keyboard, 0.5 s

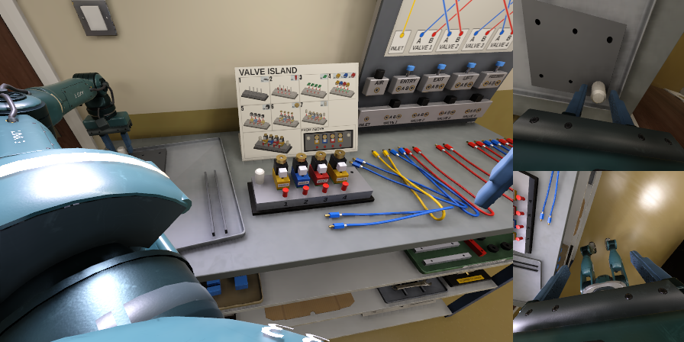R 264 149 101, 0 100 0, 70 0 -72, 110. L -444 405 592, 0 100 0, -97 0 -24, 40. Base. Head 46 40. Camera 1355, 0 64 77, 100 0 0

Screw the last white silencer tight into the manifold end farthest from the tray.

L> x40
